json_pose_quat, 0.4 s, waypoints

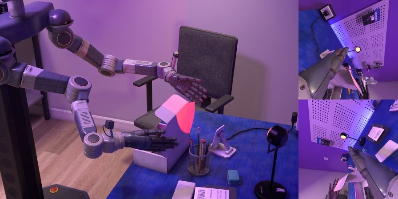R 670 -136 1003, 20 96 20, 93 -12 -34, 30, tips 56 104 74, 26 143 97, 4 153 102, -17 146 97, -40 123 85. L 674 205 1002, 20 -96 20, -93 -12 34, 29, tips 55 -104 74, 27 -144 96, 4 -153 102, -18 -145 98, -40 -123 85. Base. Camera 1122 -1299 1722, -33 83 -45, 93 36 -2
{"right": {"position": [0.670, -0.136, 1.003], "rotation": [0.586, -0.554, -0.306, -0.505], "gripper": 0.030, "thumb": [0.056, 0.104, 0.074], "index": [0.026, 0.143, 0.097], "middle": [0.004, 0.153, 0.102], "ring": [-0.017, 0.146, 0.097], "little": [-0.040, 0.123, 0.085]}, "left": {"position": [0.674, 0.205, 1.002], "rotation": [0.587, 0.555, -0.308, 0.503], "gripper": 0.029, "thumb": [0.055, -0.104, 0.074], "index": [0.027, -0.144, 0.096], "middle": [0.004, -0.153, 0.102], "ring": [-0.018, -0.145, 0.098], "little": [-0.040, -0.123, 0.085]}, "base": [0.000, 0.000, 0.000]}

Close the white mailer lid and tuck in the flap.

{"right": {"position": [0.686, -0.112, 0.990], "rotation": [0.553, -0.573, -0.277, -0.537], "thumb": [0.055, 0.104, 0.075], "index": [0.026, 0.143, 0.098], "ring": [-0.018, 0.146, 0.096], "little": [-0.041, 0.122, 0.085]}, "left": {"position": [0.720, 0.175, 0.989], "rotation": [0.610, 0.540, -0.339, 0.470], "gripper": 0.030}}
